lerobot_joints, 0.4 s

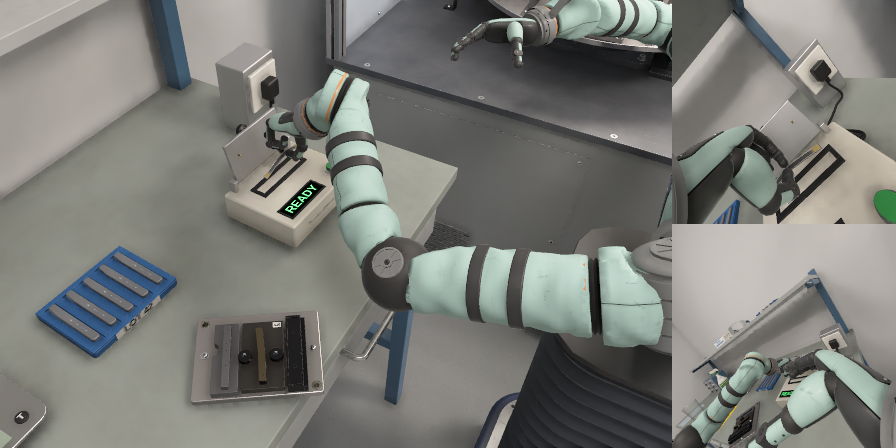R joints 29 77 -7 136 -99 30 -100, 415 -126 266, -7 98 -16, 100 7 -3, 81, tips 13 -10 103, 18 89 104, 3 90 105. L joints 76 28 -43 74 56 -91 76, 681 71 99, 16 0 -99, -99 1 -16, 0, tips 15 -31 90, 15 -48 91, 5 -38 55. Torso joints 226. Camera 191 734 743, 36 -61 -70, -87 -50 0
{"right_j1.pos": 28.9, "right_j2.pos": 76.5, "right_j3.pos": -7.4, "right_j4.pos": 135.9, "right_j5.pos": -98.8, "right_j6.pos": 29.8, "right_j7.pos": -100.4, "right_grip.pos": 100, "right_thumb_x.pos": 12.6, "right_thumb_y.pos": -10.3, "right_thumb_z.pos": 103.3, "right_index_x.pos": 17.8, "right_index_y.pos": 89.0, "right_index_z.pos": 104.3, "right_middle_x.pos": 3.4, "right_middle_y.pos": 89.6, "right_middle_z.pos": 105.3, "left_j1.pos": 75.6, "left_j2.pos": 27.6, "left_j3.pos": -43.3, "left_j4.pos": 74.2, "left_j5.pos": 56.5, "left_j6.pos": -91.5, "left_j7.pos": 76.4, "left_grip.pos": 0, "left_thumb_x.pos": 15.0, "left_thumb_y.pos": -31.0, "left_thumb_z.pos": 90.1, "left_index_x.pos": 15.4, "left_index_y.pos": -47.8, "left_index_z.pos": 91.1, "left_middle_x.pos": 5.3, "left_middle_y.pos": -37.7, "left_middle_z.pos": 54.6, "t1.pos": 226.1}

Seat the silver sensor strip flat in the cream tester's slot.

{"right_j1.pos": 28.8, "right_j2.pos": 76.5, "right_j3.pos": -7.3, "right_j4.pos": 135.9, "right_j5.pos": -98.8, "right_j6.pos": 29.8, "right_j7.pos": -100.4, "right_grip.pos": 100, "right_thumb_x.pos": 12.6, "right_thumb_y.pos": -10.3, "right_thumb_z.pos": 103.3, "right_index_x.pos": 17.8, "right_index_y.pos": 89.0, "right_index_z.pos": 104.3, "right_middle_x.pos": 3.4, "right_middle_y.pos": 89.6, "right_middle_z.pos": 105.3, "left_j1.pos": 74.6, "left_j2.pos": 27.4, "left_j3.pos": -44.7, "left_j4.pos": 71.9, "left_j5.pos": 54.7, "left_j6.pos": -86.0, "left_j7.pos": 70.8, "left_grip.pos": 0, "left_thumb_x.pos": 15.4, "left_thumb_y.pos": -33.9, "left_thumb_z.pos": 88.8, "left_index_x.pos": 15.4, "left_index_y.pos": -45.1, "left_index_z.pos": 89.8, "left_middle_x.pos": 5.3, "left_middle_y.pos": -37.7, "left_middle_z.pos": 54.6, "t1.pos": 226.1}
